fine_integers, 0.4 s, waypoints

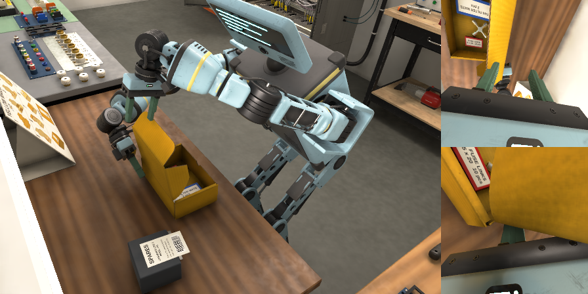R 644 -22 857, -17 76 -62, 14 65 75, 0. L 639 14 1108, 26 1 -96, 96 4 26, 57. Base. Camera 904 826 1688, -43 -64 -63, -85 52 5
64372,-2178,85671,-742,-26501,-12373,0,63856,1357,110845,20424,21224,2873,5705,0,0,0

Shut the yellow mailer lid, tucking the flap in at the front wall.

64372,-2178,85671,-738,-26500,-12374,0,63169,1192,107845,20424,21253,2861,5705,-63,2,0
